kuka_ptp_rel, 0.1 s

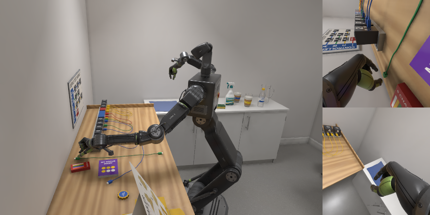R joints 108 85 -74 130 76 -101 70, 372 -375 330, 4 4 -100, 86 -51 2, 7, tips 15 31 125, 15 63 125, 7 44 74, -10 40 66, -21 39 59. L joints 34 48 -13 47 97 -45 -123, 612 560 40, 66 37 -66, -51 86 -3, 13, tips 15 -27 124, 15 -67 125, 7 -43 74, -10 -40 66, -21 -39 60. Torso joints 440. Base. Camera -242 1488 781, 33 -88 -35, -93 -36 3

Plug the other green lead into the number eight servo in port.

R: GRIP(6.7)
L: PTP_REL {A1 0.41, A2 -0.30, A3 0.01, A4 -0.75, A5 0.02, A6 -0.12, A7 -0.57}
L: GRIP(13.4)
